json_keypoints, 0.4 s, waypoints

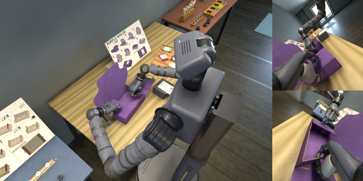R 427 -165 35, -6 10 -99, 28 96 7, 0, tips 12 34 107, 20 49 105, 7 45 62, -10 43 56, -22 42 51. L 439 56 91, -3 -25 -97, 11 96 -26, 37, tips 15 -24 124, 26 -85 127, 6 -68 124, -10 -40 66, -22 -39 60. Base. Camera -33 545 1161, 34 -53 -78, -85 -53 0
{"right": {"points": [434.2, -176.2, 154.2, 424.0, -174.3, 34.2, 429.7, -155.2, 35.7], "thumb": [11.9, 34.3, 107.0], "index": [20.1, 49.2, 104.6], "middle": [6.8, 45.1, 62.4], "ring": [-10.0, 43.4, 56.3], "little": [-22.2, 41.9, 50.8]}, "left": {"points": [442.8, 87.0, 206.9, 442.0, 84.0, 83.5, 435.6, 29.0, 98.2], "thumb": [14.7, -23.8, 124.2], "index": [25.7, -84.7, 127.1], "middle": [6.2, -67.5, 123.9], "ring": [-9.9, -40.1, 65.7], "little": [-21.7, -39.2, 59.6]}, "base": [0.0, 0.0, 0.000]}

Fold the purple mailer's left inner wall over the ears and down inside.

{"right": {"points": [435.3, -176.3, 145.0, 424.3, -174.0, 25.1, 430.0, -154.9, 26.6], "thumb": [19.8, 56.2, 93.8], "index": [22.6, 34.5, 95.3], "ring": [-10.2, 43.0, 56.1], "little": [-21.6, 42.1, 50.4]}, "left": {"points": [421.9, 97.3, 189.1, 437.8, 73.0, 69.4, 435.0, 22.6, 92.0], "thumb": [14.9, -23.3, 124.2], "index": [24.4, -74.8, 125.3], "middle": [6.2, -72.5, 125.9], "ring": [-9.9, -40.1, 65.8], "little": [-21.5, -39.3, 59.7]}, "base": [0.1, 0.0, 0.000]}
